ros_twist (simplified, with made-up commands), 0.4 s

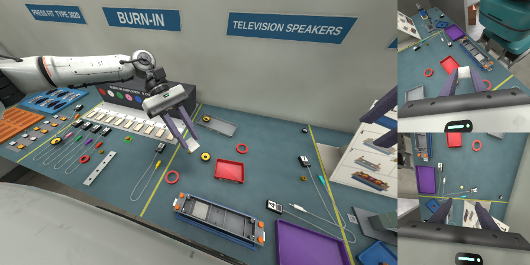R 479 -309 271, 0 1 -100, 100 -8 0, 72. L 391 133 165, -33 -63 -70, -88 47 0, 38. Base. Camera 145 24 496, 64 21 -74, 31 -95 0

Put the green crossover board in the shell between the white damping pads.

right_twist: {linear: {x: -0.023, y: -0.232, z: -0.017}, angular: {x: -0.02, y: -0.01, z: -0.03}}
right_gripper: {position: 0.072}
left_twist: {linear: {x: -0.094, y: -0.124, z: -0.046}, angular: {x: 0.00, y: 0.00, z: -0.70}}
left_gripper: {position: 0.037}
cmd_vel: {linear: {x: 0.000, y: 0.000}, angular: {z: 0.000}}
